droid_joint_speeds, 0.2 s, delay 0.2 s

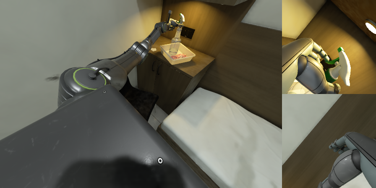R joints 2 52 93 146 -10 -10, 670 -518 921, 65 76 -1, 75 -65 13, 114, tips 18 -13 147, 25 124 148, 5 125 149, -15 125 145, -33 123 122. L joints 60 41 37 47 -22 65, 1000 575 1082, 86 -47 -17, -48 -88 0, 48, tips 18 -11 148, 18 -101 149, 7 -52 88, -12 -47 78, -25 -47 70. Torso joints 639. Camera 105 56 1361, 40 46 -79, 76 -66 0

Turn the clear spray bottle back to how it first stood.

[0.00, 0.00, 0.00, 0.02, 0.00, -0.02, 0.00, 0.000, 0.000, 0.000, 0.000, 0.000, 0.000, 0.000, 0.000, 0.000, 0.000, 0.000, 0.000, 0.000, 0.000, 0.000, -0.16, -0.11, 0.27, -1.28, 0.05, 1.28, 0.59, 0.000, 0.000, 0.000, 0.000, 0.000, 0.000, 0.000, 0.000, 0.000, 0.000, 0.000, 0.000, 0.000, 0.000, 0.000, 0.000]
